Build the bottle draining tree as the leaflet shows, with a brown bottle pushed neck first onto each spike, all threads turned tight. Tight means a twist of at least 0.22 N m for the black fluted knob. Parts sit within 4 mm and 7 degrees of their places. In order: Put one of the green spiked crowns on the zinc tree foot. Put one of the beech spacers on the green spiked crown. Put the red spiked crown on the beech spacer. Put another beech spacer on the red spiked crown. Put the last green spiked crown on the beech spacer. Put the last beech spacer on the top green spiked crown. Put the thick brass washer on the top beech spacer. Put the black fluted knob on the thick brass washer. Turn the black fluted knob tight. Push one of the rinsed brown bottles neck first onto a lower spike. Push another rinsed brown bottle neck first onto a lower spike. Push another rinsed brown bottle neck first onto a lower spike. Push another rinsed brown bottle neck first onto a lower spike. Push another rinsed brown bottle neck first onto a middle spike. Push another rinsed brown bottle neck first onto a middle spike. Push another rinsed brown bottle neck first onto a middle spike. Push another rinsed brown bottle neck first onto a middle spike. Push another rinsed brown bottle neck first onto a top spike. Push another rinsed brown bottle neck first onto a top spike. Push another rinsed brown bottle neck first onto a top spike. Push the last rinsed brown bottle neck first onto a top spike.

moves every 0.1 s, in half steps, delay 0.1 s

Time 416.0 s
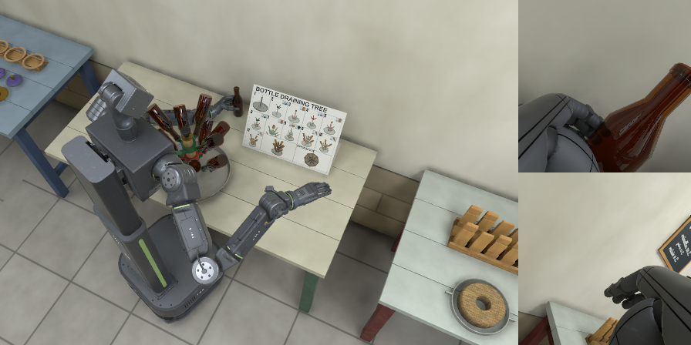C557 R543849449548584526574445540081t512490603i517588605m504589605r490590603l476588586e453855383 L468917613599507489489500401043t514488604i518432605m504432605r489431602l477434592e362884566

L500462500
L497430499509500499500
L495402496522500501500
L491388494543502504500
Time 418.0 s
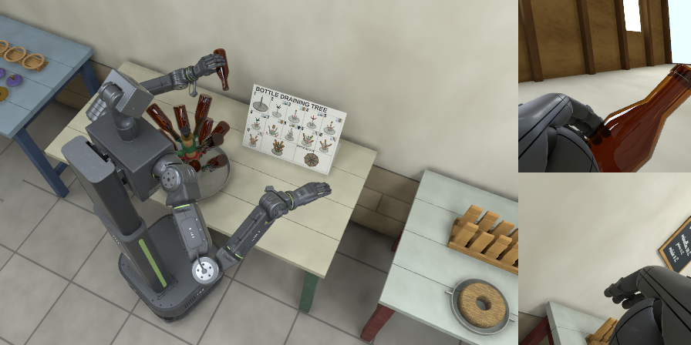C557 R543849449548584526574445540081t512490603i517588605m504589605r490590603l476588586e453855383 L455836595595501530485588545043t513488604i517433605m504432605r489431602l477434592e339871580

L470424441597490489500
L470428441598492486500
L472434440599492485500
L472438440598492483500
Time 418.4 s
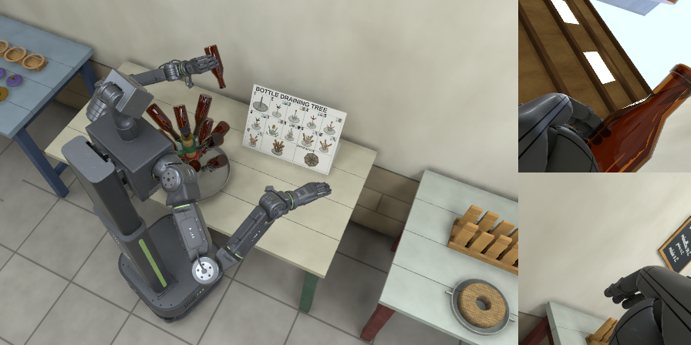C557 R543849449548584526574445540081t512490603i517588605m504589605r490590603l476588586e453855383 L450822585593478530485552584043t513488604i517432605m504432605r489431602l477434592e335861585

L475444440597492482500t500464489i500520496l500501500
L477448444596492480500
L479454444597494477500
L483460450592494478500
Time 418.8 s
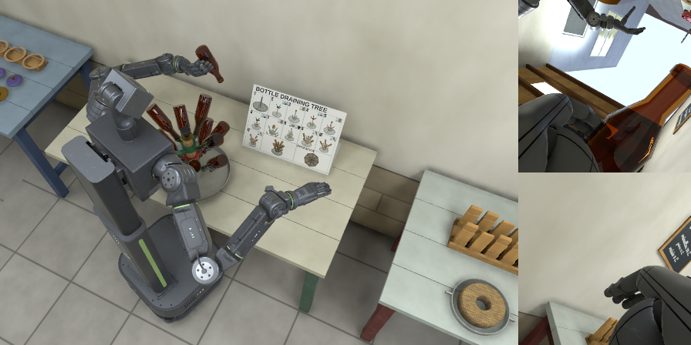C557 R543849449548584526574445540081t512490603i517588605m504589605r490590603l476588586e453855383 L446812575588455516483501598043t513488604i518432605m504432605r490431602l477433592e332851590

L485468457583496479500
L489476467565496483500
L492482476547498489500
L494490487529498494500
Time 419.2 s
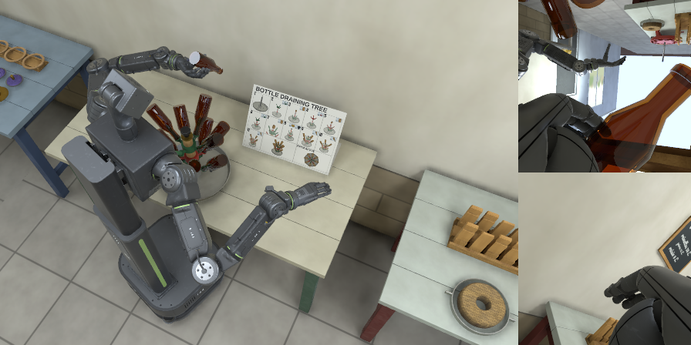C557 R543849449548584526574445540081t512490603i517588605m504589605r490590603l476588586e453855383 L444807567582442495478460589043t513488604i518432605m504432605r490431602l477433592e331843593

hold
hold
hold
hold
B498498503
